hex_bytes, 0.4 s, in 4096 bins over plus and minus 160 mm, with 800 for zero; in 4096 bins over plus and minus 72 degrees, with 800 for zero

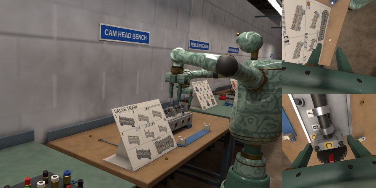R 347 358 1894, 0 100 0, -81 0 58, 86. L 192 218 1314, 0 100 0, 81 0 -58, 36. Base. Camera 534, 1 16 99, 100 -6 0

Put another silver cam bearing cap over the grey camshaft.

80580165C800800800379800800800800800800ACC800800800
